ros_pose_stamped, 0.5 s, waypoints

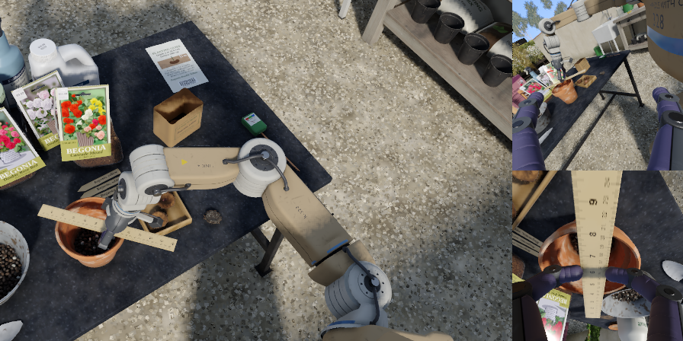R 539 -418 155, 33 -2 -94, 7 100 0, 23, tips 0 -24 131, 0 16 131. L 292 124 307, -5 -99 -14, -91 11 -40, 126, tips 0 75 146, 0 -74 147. Camera 318 94 1260, -7 -56 -82, -98 -13 17
right_pose: {position: {x: 0.5393, y: -0.4179, z: 0.1554}, orientation: {x: 0.034, y: 0.985, z: -0.005, w: 0.170}}
right_gripper: {position: 0.0233}
right_thumb: {thumb_x: 0.0000, thumb_y: -0.0242, thumb_z: 0.1307}
right_index: {index_x: 0.0000, index_y: 0.0158, index_z: 0.1310}
left_pose: {position: {x: 0.2916, y: 0.1241, z: 0.3071}, orientation: {x: 0.395, y: -0.644, z: 0.539, w: 0.371}}
left_gripper: {position: 0.1261}
left_thumb: {thumb_x: 0.0000, thumb_y: 0.0746, thumb_z: 0.1460}
left_index: {index_x: 0.0000, index_y: -0.0741, index_z: 0.1465}

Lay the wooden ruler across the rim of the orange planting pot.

right_pose: {position: {x: 0.5762, y: -0.4313, z: 0.1432}, orientation: {x: 0.180, y: 0.968, z: -0.034, w: 0.172}}
right_gripper: {position: 0.0085}
right_thumb: {thumb_x: 0.0000, thumb_y: -0.0101, thumb_z: 0.1232}
right_index: {index_x: 0.0000, index_y: -0.0042, index_z: 0.1191}
left_pose: {position: {x: 0.2916, y: 0.1245, z: 0.3070}, orientation: {x: 0.395, y: -0.644, z: 0.539, w: 0.372}}
